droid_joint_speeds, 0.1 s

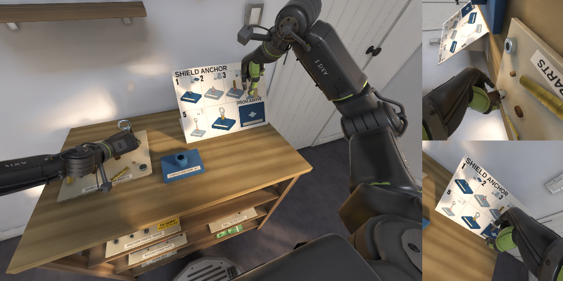R joints 81 54 -44 103 -113 101 -144, 512 -300 261, 0 0 -100, 100 0 0, 8, tips 15 30 124, 15 63 125, 6 44 75, -10 40 66, -21 39 60. L joints 100 42 -126 101 3 -21 36, 613 145 47, 79 15 -59, -20 98 -1, 20, tips 15 -22 125, 15 -71 125, 6 -43 74, -10 -40 66, -21 -39 59. Torso joints 369. Base. Camera 100 -28 500, 66 -23 -71, -33 -94 0

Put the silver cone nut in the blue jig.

[0.00, -0.01, 0.00, -0.01, 0.00, 0.00, 0.00, 0.92, 0.000, 0.000, 0.000, 0.000, 0.000, 0.000, 0.000, 0.000, 0.000, 0.000, 0.000, 0.000, 0.000, 0.000, 0.000, -0.33, 0.01, 0.18, -0.24, -0.22, 0.10, 0.02, 0.79, 0.000, 0.000, 0.000, 0.000, 0.000, 0.000, 0.000, 0.000, 0.000, 0.000, 0.000, 0.000, 0.000, 0.000, 0.000, 0.000, 0.000, 0.000, 0.00]
